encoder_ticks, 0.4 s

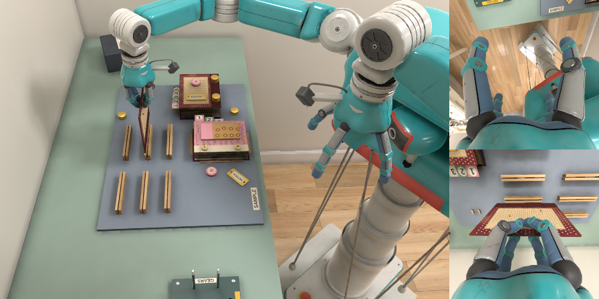R joints 37 83 -26 84 87 -97 1, 432 -562 174, 0 2 -100, 99 13 0, 2, tips 0 -7 124, 8 0 123, 0 9 124, -9 0 124. L joints 117 25 -64 83 -64 102 -1, 352 -36 397, 0 0 -100, 0 -100 0, 126, tips 0 73 123, 73 0 123, 0 -73 123, -73 0 123. Torso joints 445. Base. Camera 797 151 883, -45 -48 -75, -76 65 3
2469,2989,1749,3002,3039,946,2056,2,0,-7,124,8,0,123,0,9,124,-9,0,124,3381,2329,1319,2991,1320,3214,2035,126,0,73,123,73,0,123,0,-73,123,-73,0,123,445,0,0,2048

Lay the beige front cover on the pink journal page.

2373,3042,1827,3003,3194,960,2141,0,0,4,118,-6,0,115,0,-5,116,6,0,115,3381,2329,1319,2991,1320,3214,2035,126,0,73,123,73,0,123,0,-73,123,-73,0,123,445,0,0,2048
